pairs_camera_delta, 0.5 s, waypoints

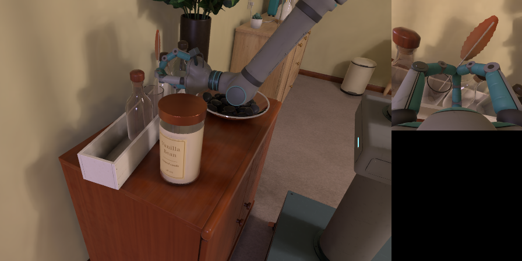R -120 -197 837, -93 -24 28, 37 -47 80, 1, tips 0 -12 161, 8 6 162, -8 5 162. Camera 522, 6 -82 -56

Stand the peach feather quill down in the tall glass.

position x=+1 y=+24 z=+15 rotation rx=+1.2 ry=+0.2 rz=-0.2 grip=-1 thumb thumb_x=+0 thumb_y=+4 thumb_z=-2 index index_x=-4 index_y=-4 index_z=-4 middle middle_x=+5 middle_y=-3 middle_z=-4
